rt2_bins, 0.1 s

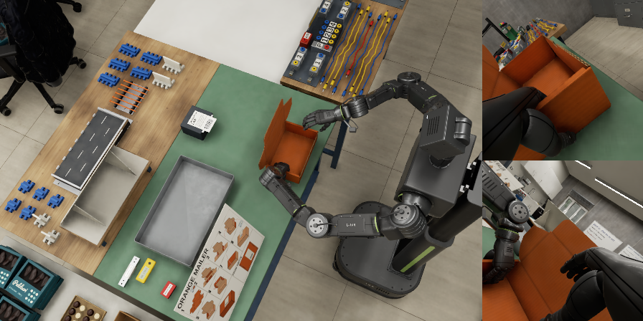R 505 -87 206, 40 22 -89, 76 46 46, 66, tips 13 0 105, 18 78 106, 3 79 105, -10 79 102, -24 80 90. L 559 84 14, -9 2 -100, -3 100 2, 4, tips 15 -30 104, 19 -46 104, 4 -47 103, -10 -48 101, -23 -49 91. Base. Camera 266 788 1853, 25 -34 -91, -90 -44 -8

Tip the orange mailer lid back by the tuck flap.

0 138 133 136 132 113 112 45 128 128 128 128 128 128 128 128 128 128 128 128 128 128 128 128 128 128 128 128 128 255 128 128 128 128 128 128 128 128 128 128 128 128 128 128 128 128 128 128
